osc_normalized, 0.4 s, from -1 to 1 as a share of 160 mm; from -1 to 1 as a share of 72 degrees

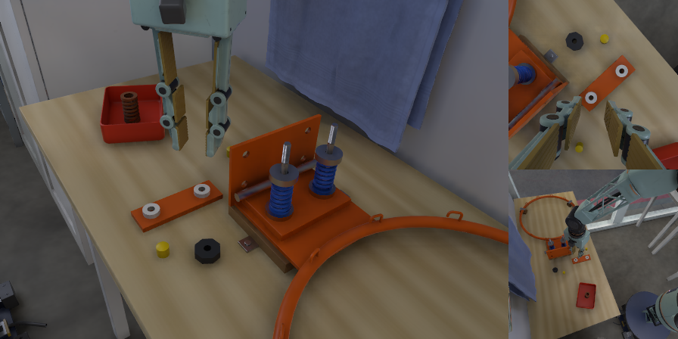R 561 610 125, 0 0 -100, -78 -62 0, 38. Camera 1007 358 465, -61 50 -62, 60 80 5

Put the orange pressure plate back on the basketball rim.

[-0.001, -0.359, -0.201, 0.000, -0.004, 0.030, 0.56]
